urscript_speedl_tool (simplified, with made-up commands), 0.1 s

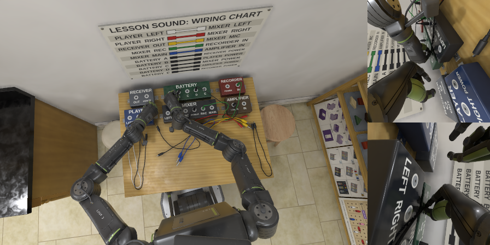R -45 1087 393, 38 62 69, -85 -5 52, 0, tips 13 39 125, 16 54 126, 6 44 69, -10 40 61, -21 40 56. L -193 1044 318, -30 62 73, -91 3 -41, 11, tips 15 -28 125, 15 -66 125, 7 -43 74, -10 -40 66, -22 -39 59. Base. Camera 1965, 0 98 21, 100 0 0

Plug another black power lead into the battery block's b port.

right: speedl(in_tool([-0.008, 0.001, -0.007, 0.00, 0.00, 0.00]), a=5)
right: rq_move(255)
right: set_thumb([0.000, 0.000, 0.000])
right: set_index([0.000, 0.000, 0.000])
right: set_middle([0.000, 0.000, -0.010])
right: set_ring([0.000, 0.000, 0.000])
right: set_little([-0.003, -0.002, -0.011])
left: speedl(in_tool([-0.009, 0.000, -0.003, 0.00, 0.00, 0.00]), a=5)
left: rq_move(228)
left: set_thumb([0.000, -0.015, 0.000])
left: set_index([-0.002, 0.014, 0.001])
left: set_middle([0.000, 0.000, 0.000])
left: set_ring([0.000, 0.000, 0.000])
left: set_little([0.000, 0.000, 0.000])
set_base([0.000, 0.000, 0.00])
